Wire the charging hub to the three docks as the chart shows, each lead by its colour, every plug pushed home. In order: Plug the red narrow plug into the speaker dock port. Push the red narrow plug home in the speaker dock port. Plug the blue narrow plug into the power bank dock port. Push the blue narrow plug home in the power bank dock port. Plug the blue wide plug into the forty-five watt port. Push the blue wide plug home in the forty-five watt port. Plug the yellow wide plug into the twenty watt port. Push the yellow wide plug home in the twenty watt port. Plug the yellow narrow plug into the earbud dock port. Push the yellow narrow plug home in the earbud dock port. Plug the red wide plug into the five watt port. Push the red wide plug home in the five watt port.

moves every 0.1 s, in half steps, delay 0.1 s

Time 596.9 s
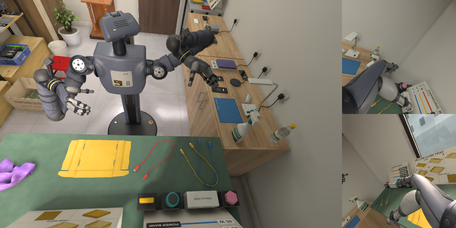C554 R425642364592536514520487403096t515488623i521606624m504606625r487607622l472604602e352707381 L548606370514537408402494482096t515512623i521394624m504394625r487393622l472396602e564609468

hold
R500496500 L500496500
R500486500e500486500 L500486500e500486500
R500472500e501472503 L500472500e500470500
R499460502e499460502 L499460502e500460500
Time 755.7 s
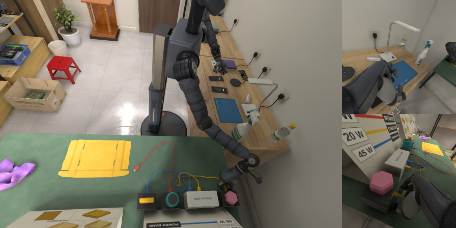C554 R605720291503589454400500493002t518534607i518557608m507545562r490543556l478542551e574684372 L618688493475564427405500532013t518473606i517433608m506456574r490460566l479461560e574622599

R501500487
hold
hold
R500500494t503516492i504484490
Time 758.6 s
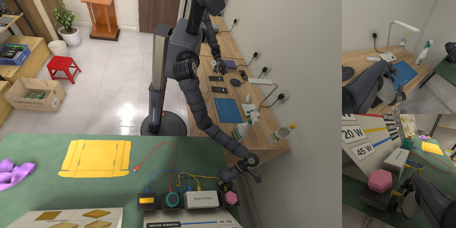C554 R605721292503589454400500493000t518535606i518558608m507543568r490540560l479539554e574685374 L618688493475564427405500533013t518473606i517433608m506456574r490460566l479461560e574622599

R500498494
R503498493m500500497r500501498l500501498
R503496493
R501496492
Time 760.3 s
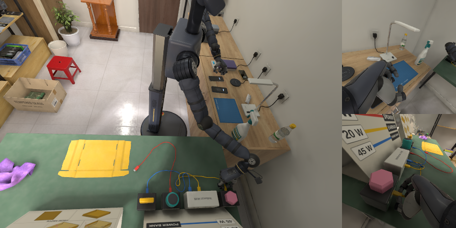C554 R605721292503589455400500493000t516536606i518557608m507544563r490542556l478542551e574684373 L618688493475564427405500533013t518473606i517433607m506456574r490460566l479461560e574622599

Rt501494502i499507500m500501508r500498508l501498505
R500494500498500499500t501492502i499508500m500500506r500499505l501499507
R499488502496500500500t501492503i499507501m499499505
R498480506491500501500t500497499i499503500r500500502l500500502
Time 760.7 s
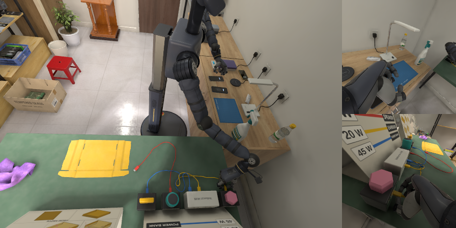C554 R605721292503589454400500493008t517531607i518563607m507545571r490540563l479539557e574684373 L618688493475564427405500533013t518473606i517433608m506456574r490460566l479461560e574622599

R498470514486500498500t500500499l500500501
R499468534479500498500t500502499i500499500m500500501r500500502
R496472550475500498500r500500502
R496480546478500500500e473530534
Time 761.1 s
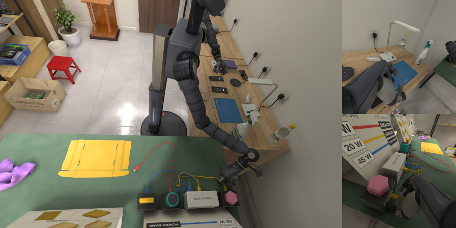C554 R605715295504583445400500493012t518528607i517566608m506543574r490540565l478539559e572688378 L618688493475564427405500533013t518473606i517433608m506456574r490460566l479461560e574622599

R498488532487500501500e481518518
R499496513494500500500
hold
hold
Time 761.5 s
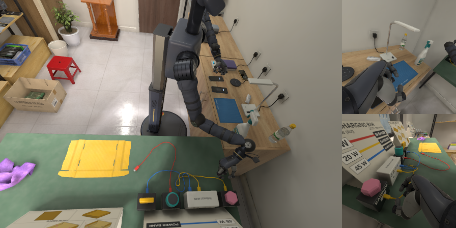C554 R605711302505577436400500493011t518529607i517565608m506543574r490540566l478539560e567693383 L618688493475564427405500533013t518473606i517433608m506456574r490460566l479461560e574622599

hold
R496478500502504501500t499495500i499504500
R486458503502508501500
R456456506504512500500
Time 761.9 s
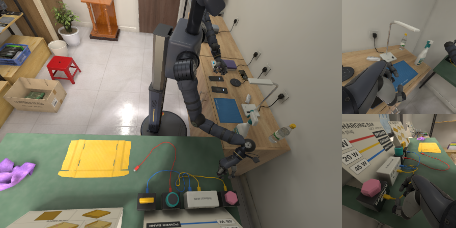C554 R604710302504577436400500494012t518528607i517566608m506543574r490540566l478539560e568693383 L618688493475564427405500533013t518473606i517433608m506456574r490460566l479461560e574622599

R423464509504514500500i500501500
R403474509504514500500
R398484509504516500500e463520517
R399490508506516502500e473516523
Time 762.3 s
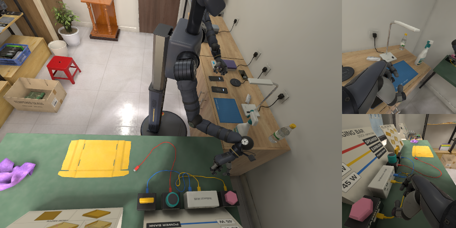C554 R587701304498579439400501505017t517524607i517569608m506543574r490540566l478539560e560696384 L618688493475564427405500533013t518473606i517433607m506456574r490460566l479461560e574622599

R402494507506516502500e474516521
R400496506504516500500e471514516
R398496505504516500500e481512520
R399496503504516500500e503506529
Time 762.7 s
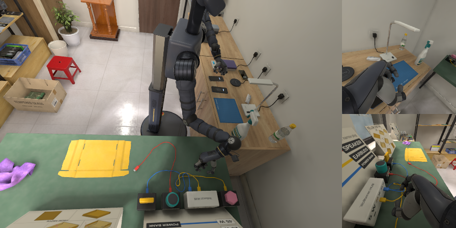C554 R567700305492581442401500515017t517524607i517569608m506543574r490540566l478539560e556699387 L618688493475564427405500533013t518473606i517433608m506456574r490460566l479461560e574622599

R400498501504516500500e522500531
R401500504506516500500e514500519
R401502504506516500500e506500507
R399502503504516500500e502500501
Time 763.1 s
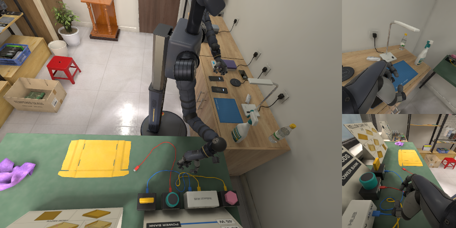C554 R544700306486584447403500526017t517524607i517569608m506543574r490540566l478539560e557700393 L618688493475564427405500533013t518473606i517433608m506456574r490460566l479461560e574622599

R398504505504516500500
R400508510504516500500
R401508513504516500500e480504491
R402512517504514500500e492500494
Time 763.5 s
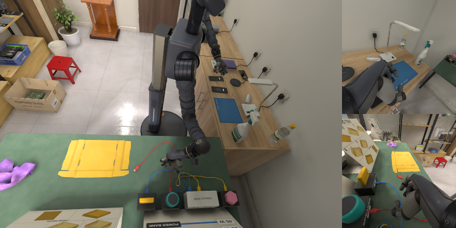C554 R522701308481586452407500537017t517524607i517569608m506543574r490540566l478539560e554700392 L618688493475564427405500533013t518473606i517433608m506456574r490460566l479461560e574622599

R405518521505514498500
R408526529503516497500
R413532533503516499500
R426546532504514500500
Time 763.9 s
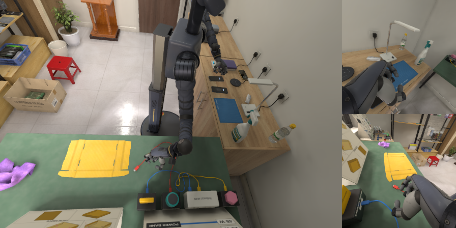C554 R501705313477587457412500547017t517524607i517569608m506543574r490540566l478539560e550701391 L618688493475564427405500533013t518473606i517433608m506456574r490460566l479461560e574622599

R442556525505514498500
R468550515503512499500e485504511
R490536504502506501500
R500520500
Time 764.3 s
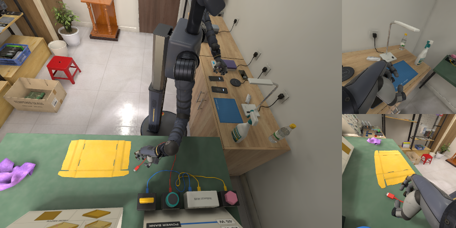C554 R487717318474589462417500556017t517524607i517569608m506543574r490540566l478539560e545702394 L618688493475564427405500533013t518473606i517433608m506456574r490460566l479461560e574622599

R502506501500502500500
hold
hold
R489510491
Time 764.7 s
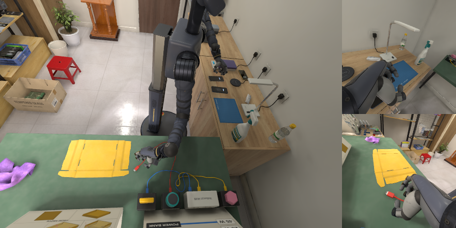C554 R488718318473589463418500557017t517524607i517569608m506543574r490540566l478539560e546702394 L618688493475564427405500532013t518473606i517433608m506456574r490460566l479461560e574622599

R478522484501502498500
R473538482500506500500
R477550484500506500500
R487546490500504500500
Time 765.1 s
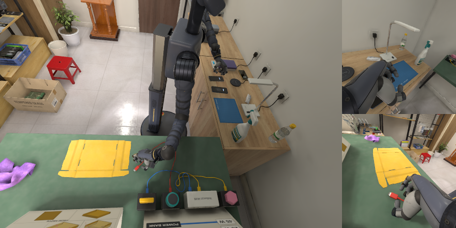C554 R484723316473589463419500559017t517524607i517569608m506543574r490540566l478539560e544702392 L618688493475564427405500533013t518473606i517433608m506456574r490460566l479461560e574622599

R496530498
R499514502500502500500
hold
hold
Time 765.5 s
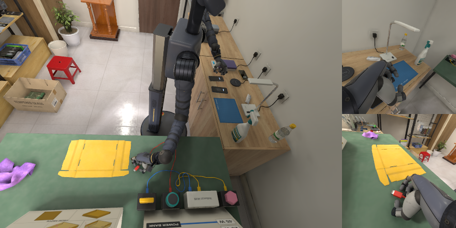C554 R482729315472589464421500561017t518524606i517569608m506543574r490540566l478539560e543702391 L618688493475564427405500533013t518473606i517433608m506456574r490460566l479461560e574622599

hold
Rt500505500i501495500
hold
Ri500495500
